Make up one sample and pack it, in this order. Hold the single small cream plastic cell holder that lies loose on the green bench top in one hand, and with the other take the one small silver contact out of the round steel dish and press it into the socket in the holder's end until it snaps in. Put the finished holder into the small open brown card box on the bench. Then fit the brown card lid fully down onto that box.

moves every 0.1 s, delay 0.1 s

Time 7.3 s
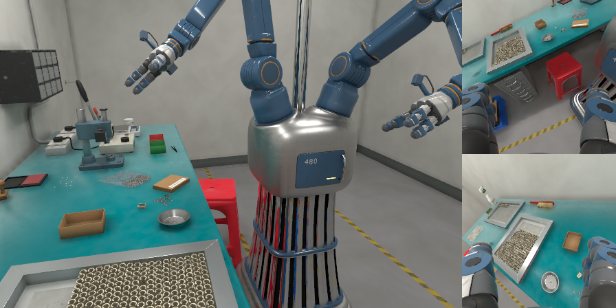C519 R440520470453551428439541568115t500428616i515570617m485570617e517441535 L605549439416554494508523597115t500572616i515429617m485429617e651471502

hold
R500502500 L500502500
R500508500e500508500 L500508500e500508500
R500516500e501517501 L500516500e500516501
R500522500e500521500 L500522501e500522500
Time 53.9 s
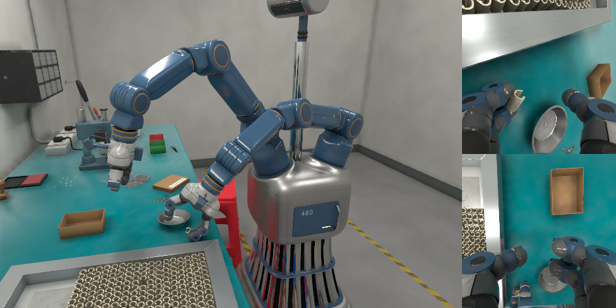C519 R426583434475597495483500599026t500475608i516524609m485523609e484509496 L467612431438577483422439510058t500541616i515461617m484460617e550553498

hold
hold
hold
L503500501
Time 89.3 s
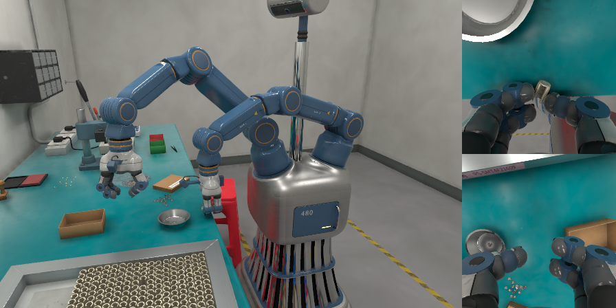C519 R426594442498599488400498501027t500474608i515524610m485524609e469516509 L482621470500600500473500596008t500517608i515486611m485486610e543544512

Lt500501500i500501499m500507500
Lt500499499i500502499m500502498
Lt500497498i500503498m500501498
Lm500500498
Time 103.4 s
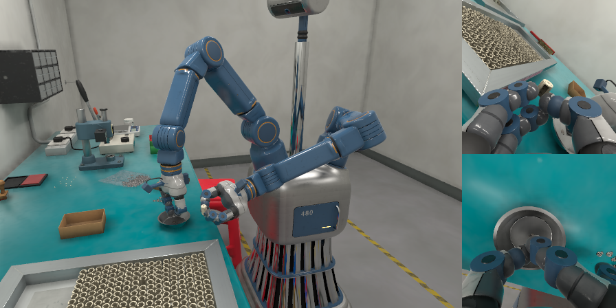C519 R457614457501600500443501582035t500481612i516494612m485583608e479508509 L483604433419519444447435555000t500511609i516490612m484500606e596560471

Lt503489491
R500499500i499500500 Lt503490491
Lt503490491
Lt503489491
Rt500499498i500502501m500492504 Lt503489491
Rt500493497i500514504m500449506 Lt503489491
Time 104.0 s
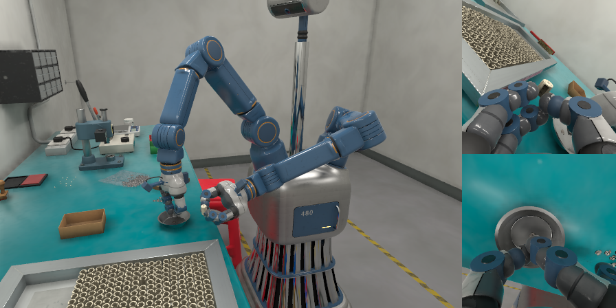C519 R457614457501600500443500582035t500481612i515494612m485583608e479507509 L483604433419519444447435555000t500511609i516490612m484500606e596560471

R500498501i500528499m500443501 Lt503489491
R500497501t500495497 Lt503490491
R500497500m500478495 Lt503490491
Rm500490496 Lt503489491
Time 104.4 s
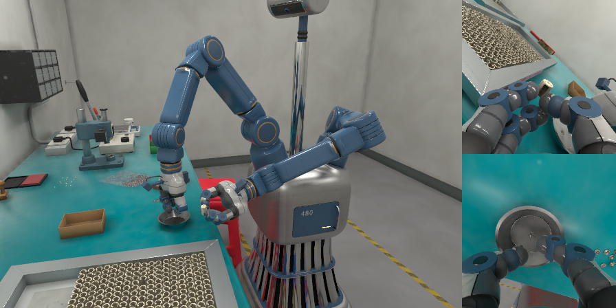C519 R457613457501600500443500582025t500475609i516514611m485531612e480507510 L483604433419519444447435555000t500511609i516490612m484500606e596560471

Ri500508498 Lt503489491
Ri500505499 Lt503489491
Lt503490491
Lt503490491
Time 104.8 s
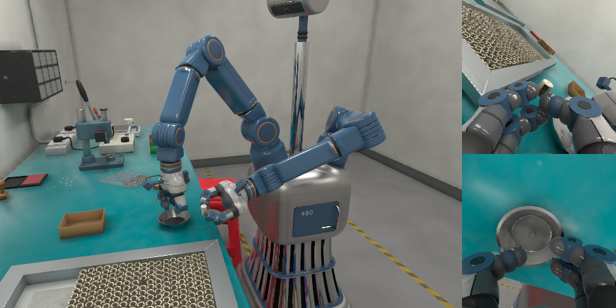C519 R457613457501600500443500582027t500475608i516523610m485525610e480507510 L483604433419519444447435555000t500511609i516490612m484500606e596560471

Lt503489491
Lt503489491
Lt503489491
Ri500497501m500496501 Lt503490491
Ri500494501m500509504 Lt503490491i490517484
Ri500494501m500512504 Lt503489491
Ri500494501m500512504 Lt503489491
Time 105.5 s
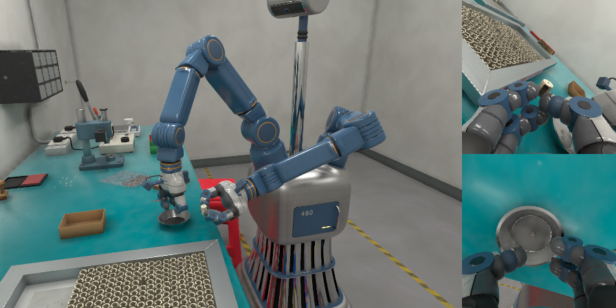C519 R457613457501600500443500582028t500474608i516520611m485529613e480507510 L483604433419519444447435555000t500512609i515491612m484500606e596560471

Ri500493500m500513503 Lt503489491
Ri500493500m500513502 Lt503489491
Ri500493500m500513501 Lt503489491
Ri500493500m500514501 Lt503489491
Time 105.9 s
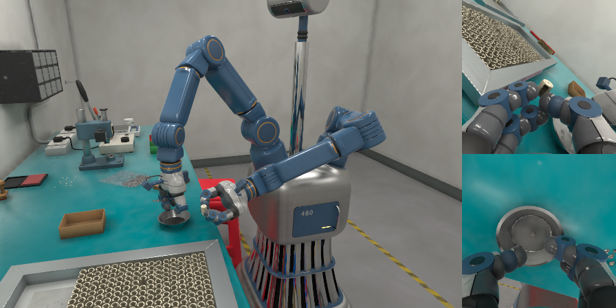C519 R457613457501600500443500582031t500474608i516514612m485543616e480507510 L483604433419519444447435555000t500512609i515491612m484500606e596560471

Ri500493500m500514500 Lt503489491
Ri500493499m500514499 Lt503490491
Ri500493499m500514498 Lt503490491
Ri500493499m500514497 Lt503489491
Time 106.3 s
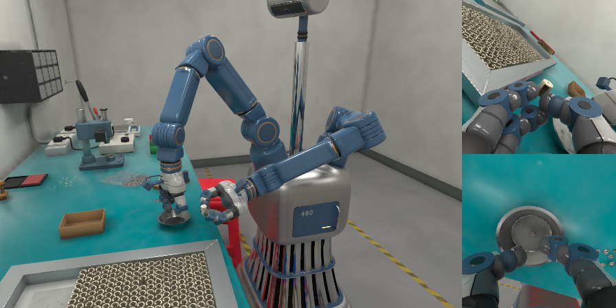C519 R457613457501600500443500582035t500474608i516507612m485557616e480507510 L483604433419519444447435555000t500512609i515491612m484500606e596560471

Ri500494498m500514496 Lt503489491
Ri500494498m500512496 Lt503489491
R500501501i500494498m500510497 Lt503490491
R499504501i500494498m500507497 Lt503490491
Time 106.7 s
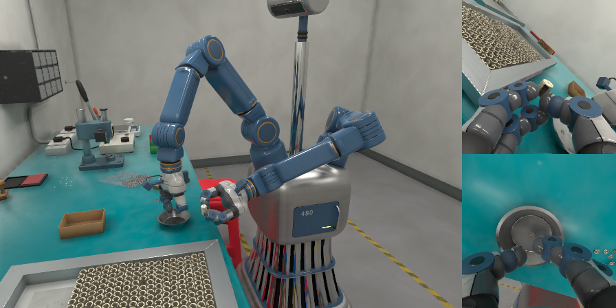C519 R457613457501600500443500582039t500474608i516501611m485571613e480507510 L483604433419519444447435555000t500512609i515491612m484500606e596560471

R499505500i500494498m500506498 Lt503489491
R499505500i500494497m500506498 Lt503489491
R500505501i500494497m500505498 Lt503489491
R500505501i500497499m500505498 Lt503490491
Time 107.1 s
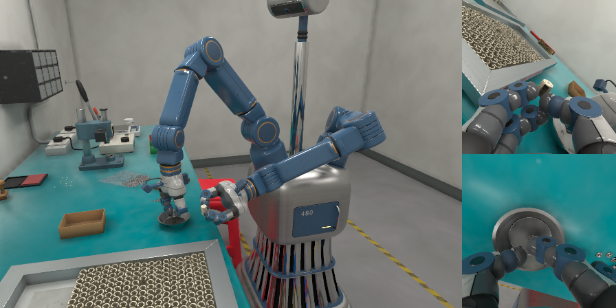C519 R457615457501600500443501582040t500474608i516495609m485579610e479508509 L483604433419519444447435555000t500512609i515491612m484500606e596560471

R499505500i500499501 Lt503490492
R500506500i500501502 Lt503489492
R500504500i500502503 Lt503489492
Ri500503503 Lt503489491
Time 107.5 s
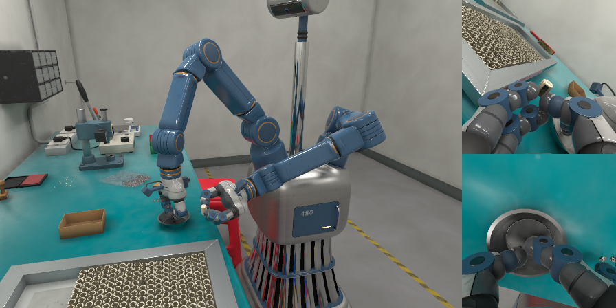C519 R457618457501600500443500582042t500474608i516494610m485583608e477509508 L483604433419519444447435555000t500512609i515491612m484500606e596560471

Ri500503503 Lt503490491
Ri500503503 Lt503490491
Ri500503503 Lt503490491
Lt503490492
Lt503490492
Lt503490492
Lt503490492
Lt503490492
Lt503490492
Lt503490492
Lt503490492
Lt503490492
Lt503490492
Lt503490492
Lt503490492
Lt503490492
Lt503490492
Lt503490492
Lt503490492
Lt503490492
Lt503490492
Lt503490492
Lt503490492
Lt503490492
Lt503490492
Lt503490492
Lt503490492
Lt503490492
Lt503490492
Lt503490492
Lt503490492
Lt503490492
Ri500505503 Lt503490492
Ri500507504 Lt503490492
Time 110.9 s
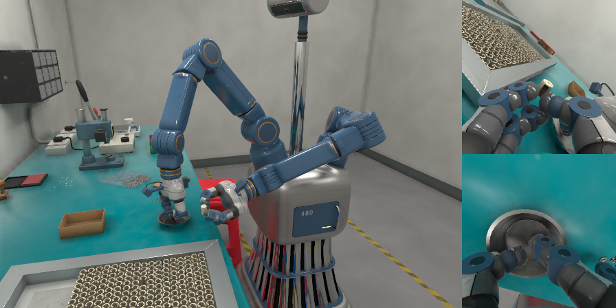C519 R456618457501600500443500582044t500474608i516499615m485583608e477509508 L483604433419519444447435555000t500512609i515491612m484500606e596560471

Ri500506503 Lt503490492
Lt503490492
Lt503490492
Lt503490492
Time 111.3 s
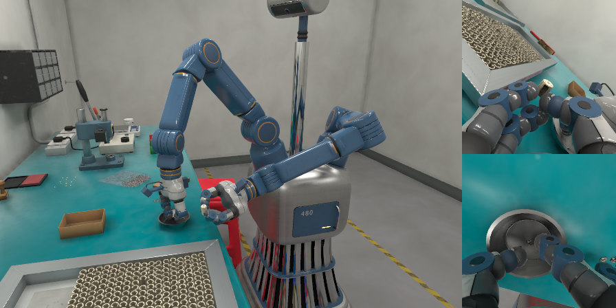C519 R456618457501600500443500582047t500474608i516505618m485583608e477509508 L483604433419519444447435555000t500512609i515491612m484501606e596560471

Lt503490492
Lt503490492
Lt503490492
Lt503490492
Lt503490492
Lt503490492
Lt503490492
Ri500496498 Lt503490492
Ri500492496 Lt503490492
Lt503490492
Lt503490492i491517484
Ri500498499 Lt503490492
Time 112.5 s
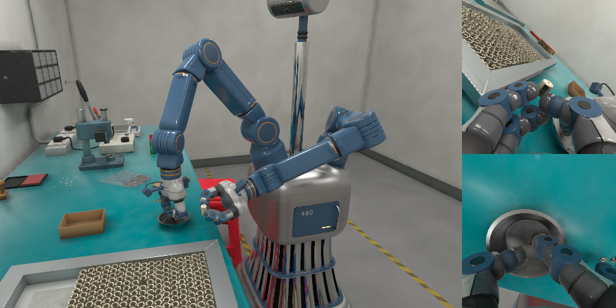C519 R456618457501600500443500582044t500474608i516500615m485583608e477509508 L483604433419519444447435555000t500512609i515491612m484500606e596560471

Lt503490492
Ri500501501 Lt503490492
Lt503490492
Lt503490492
Ri500501501 Lt503490492
Lt503490492
Lt503490492
Ri499500500 Lt503490492
Ri500499499 Lt503490492
R501501500498500499500 Lt503490492
R501502499497500498500i500499499 Lt503490492
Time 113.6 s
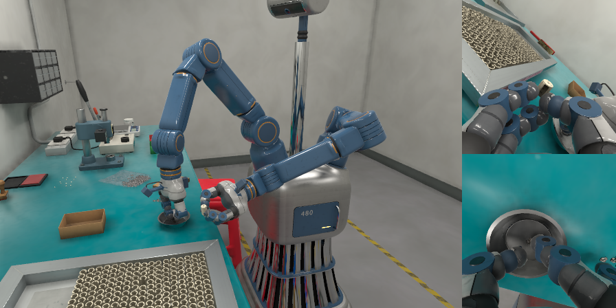C519 R457618457501600499443501582044t500474608i515499615m485583608e477509508 L483604433419519444447435555000t500512609i516491612m484501606e596560471

R500502499497500498500i500499499 Lt503490492
R500503500 Lt503490492
R501503500 Lt503490492
R500502500 Lt503490492
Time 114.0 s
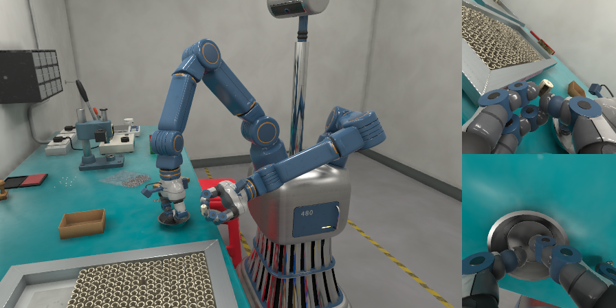C519 R457619457503600496443505582043t500474608i515497613m485583608e476510509 L483604433419519444447435555000t500512609i516491612m484500606e596560471

Lt503490492
Lt503490492
Ri500501501 Lt503490492
Ri500502502 Lt503490492
Ri500501501 Lt503490492
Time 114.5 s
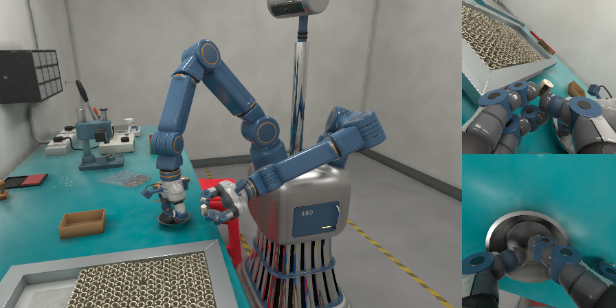C519 R457619456503600496443505582043t500474608i515497613m485583608e476510509 L483604433419519444447435555000t500512609i516491612m484500606e596560471

Ri500502501 Lt503490492
R500501500 Lt503490492
Lt503490492
Lt503490492
Lt503490492
Lt503490492
Rt500502501 Lt503490492
Lt503490492
Lt503490492
Rt500502501 Lt503490492
Lt503490492
Rt500502501 Lt503490492
Lt503490492
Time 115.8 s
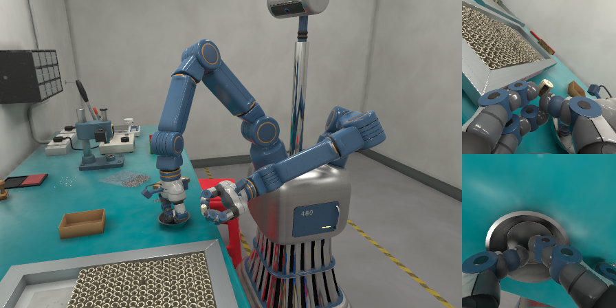C519 R457619456503600496443505582040t500477610i515497613m485583608e476510509 L483604434419519444447435555000t500512609i516491612m484500606e596560471

Rt500502501 Lt503490492i491517483
Lt503490492
Rt500502501 Lt503490492
Lt503490492
Rt500502501 Lt503490492
Lt503490492
Rt500502501 Lt503490492
Lt503490492
Rt500502501 Lt503490492
Rt500503500 Lt503490492
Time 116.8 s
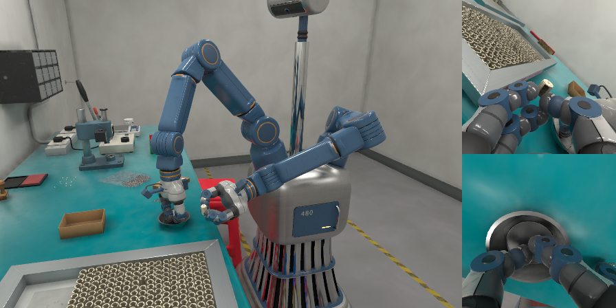C519 R457619456503600496443505582036t500482612i515497613m485583608e476510509 L483604434419519444447435555000t500512609i516491612m484500606e596560471

Rt500504499 Lt503490492
R500501501 Lt503490492
Lt503490492
Lt503490492
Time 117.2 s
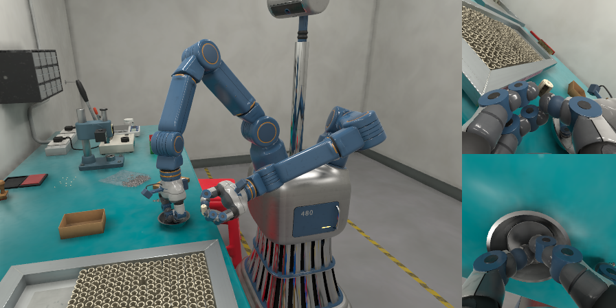C519 R457619456503600496443505582035t500483612i515498614m485583608e476510509 L483604433419519444447435555000t500512609i516491612m484501606e596560471

Lt503490492
Lt503490492
Lt503490492
Lt503490492
Lt503490492
Lt503490492
Lt503490492
R500502501 Lt503490492
Lt503490492
Rt500502498 Lt503490492
Lt503490492
Lt503490492
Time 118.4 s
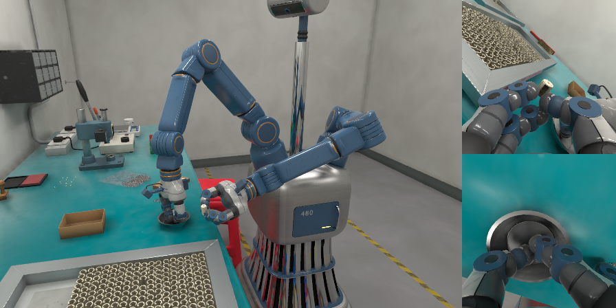C519 R457619456503600496443505582035t500483612i515498614m485583608e476510509 L483604434419519444447435555000t500512609i516491612m484500606e596560471

Rt500502500i500500499 Lt503490492
Ri499500500 Lt503490492
Lt503490492
Ri500499500 Lt503490492
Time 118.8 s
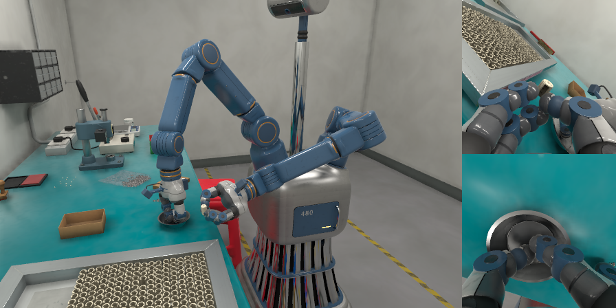C519 R457619456503600496443505582034t500484613i516498614m485583608e476510509 L483604434419519444447435555000t500512609i516491612m484500606e596560471

Lt503490492
Lt503490492
Lt503490492
Lt503490492
Lt503490492
Lt503490492
Lt503490492
Lt503490492
Lt503490492
Lt503490492
R500501501 Lt503490492
R500498501 Lt503490492
R500496501 Lt503490492
R500494500 Lt503490492
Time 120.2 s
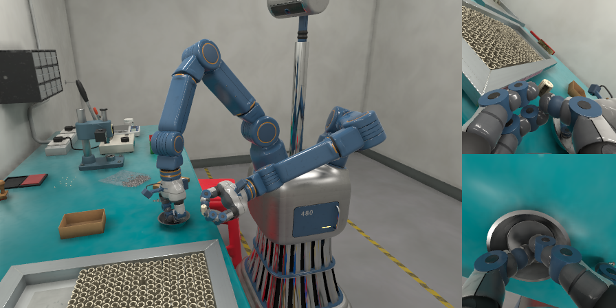C519 R457619457503600496443505582034t500484613i516498614m485583608e477509509 L483605433419519444447435555000t500512609i516491612m484500606e596560471

R500493500 Lt503490492
R499493500 Lt503490492
R500492500 Lt503490492
R500491500 Lt503490492
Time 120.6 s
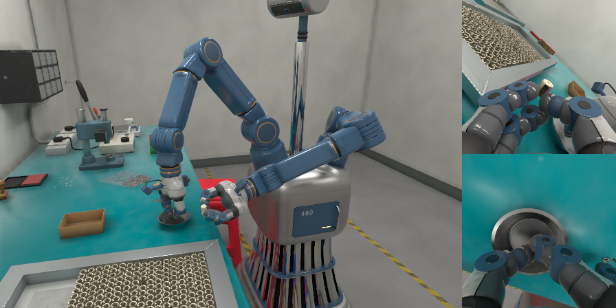C519 R457616457503600496443505582034t500484613i516498614m485583608e478508510 L483604433419519444447435555000t500512609i516491612m484500606e596560471

R500493500 Lt503490492
Lt503490492
Lt503490492
Lt503490492
